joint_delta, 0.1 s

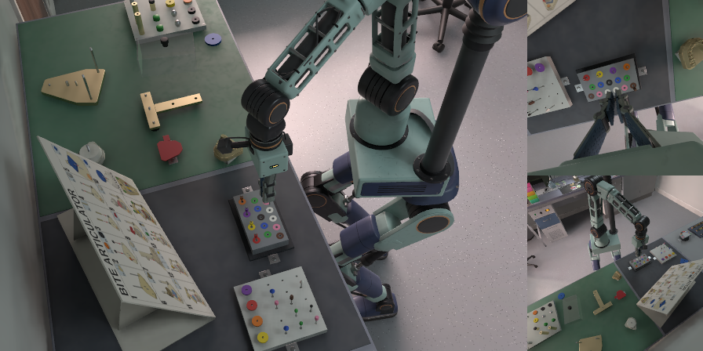R joints -41 5 0 114 0 61 24, 321 255 103, 0 0 -100, 30 -95 0, 6. Torso joints 238. Base. Camera 325 976 1138, 0 -60 -80, -100 1 -1

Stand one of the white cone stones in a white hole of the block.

R499503501509497489503498 B500500500
